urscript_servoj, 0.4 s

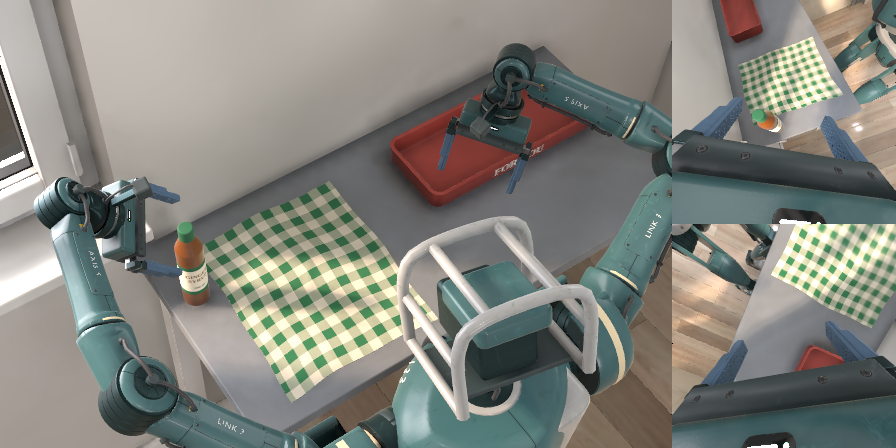R joints 145 61 -123 100 -44 97 -90, 380 -274 222, -11 32 -94, 79 60 11, 110. L joints 131 40 -125 59 -17 97 -107, 509 232 283, -12 -68 -72, -83 47 -30, 110. Torso joints 259. Base. Camera -471 592 1686, 49 -33 -80, -56 -83 1
servoj([2.5328, 1.0582, -2.1450, 1.7465, -0.7652, 1.6867, -1.5726]) # right
rq_move(0) # right
servoj([2.2880, 0.7022, -2.1813, 1.0292, -0.2996, 1.6844, -1.8647]) # left
rq_move(0) # left
set_torso([0.259])
set_base([0.000, 0.000, 0.0000])

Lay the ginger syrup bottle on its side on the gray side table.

servoj([2.5366, 1.1057, -2.1288, 1.8511, -0.7303, 1.5778, -1.2807]) # right
rq_move(28) # right
servoj([2.2324, 0.8708, -2.1500, 1.1158, -0.2618, 1.5690, -1.7042]) # left
